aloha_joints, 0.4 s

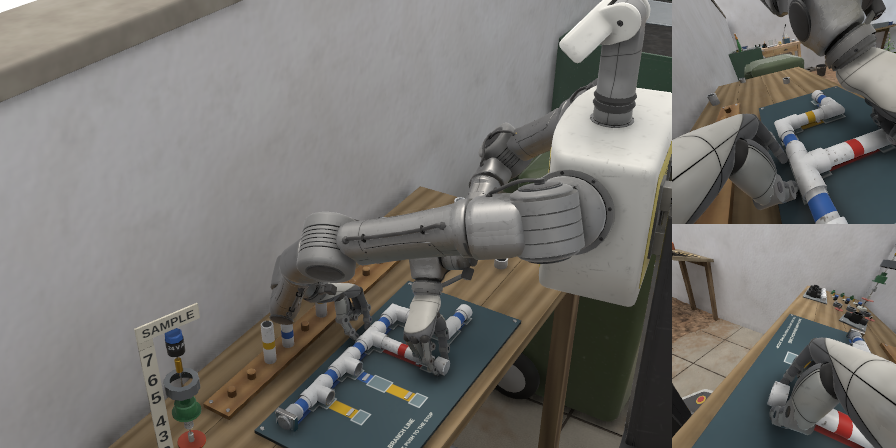R joints 42 39 -89 117 58 -38 9, 332 13 31, -36 5 -93, 13 99 0, 17, tips 15 26 134, 17 71 135, 7 49 67, -11 47 60. L joints 73 17 -128 52 -2 51 87, 531 -24 32, -40 6 -91, 14 99 0, 17, tips 15 -28 134, 16 -74 136, 7 -47 80, -11 -44 72. Torso joints 922. Base. Camera -135 1336 1245, 40 -75 -52, -89 -45 -4
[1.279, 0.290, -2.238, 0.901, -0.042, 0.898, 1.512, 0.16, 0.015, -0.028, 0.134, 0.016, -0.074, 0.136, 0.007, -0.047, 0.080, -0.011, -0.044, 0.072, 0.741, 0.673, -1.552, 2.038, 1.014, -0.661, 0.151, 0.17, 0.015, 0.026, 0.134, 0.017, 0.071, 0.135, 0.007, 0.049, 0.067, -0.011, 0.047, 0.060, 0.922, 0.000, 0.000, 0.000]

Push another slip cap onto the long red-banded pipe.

[1.279, 0.290, -2.238, 0.901, -0.042, 0.898, 1.512, 0.16, 0.015, -0.028, 0.135, 0.016, -0.074, 0.136, 0.006, -0.047, 0.080, -0.011, -0.044, 0.072, 0.746, 0.674, -1.551, 2.033, 1.023, -0.658, 0.145, 0.02, 0.015, 0.040, 0.131, 0.019, 0.058, 0.132, 0.007, 0.048, 0.068, -0.011, 0.047, 0.060, 0.922, 0.000, 0.000, 0.000]
